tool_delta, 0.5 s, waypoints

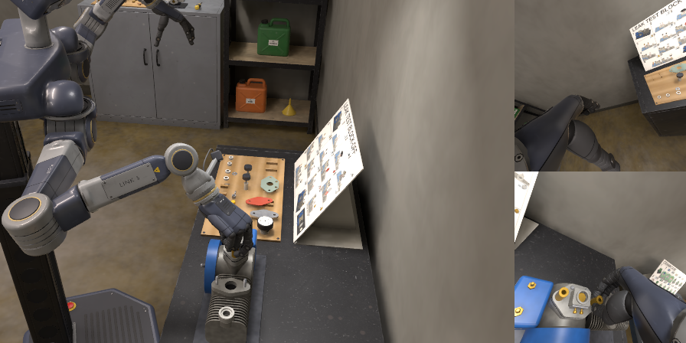R -20 724 798, 3 100 -2, 91 -3 -42, 7, tips 15 35 124, 24 58 125, 6 57 125, -10 43 56, -22 42 51. L -259 528 1593, 0 100 0, -95 0 -32, 96, tips 15 12 123, 21 -106 124, 4 -106 125, -13 -107 122, -28 -104 102. Base. Camera 887, 2 55 84, 100 -4 0

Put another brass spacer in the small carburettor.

R500500501500500500512t500493500i500506500m500507500r500499501l501499501 L500500500 B500500500
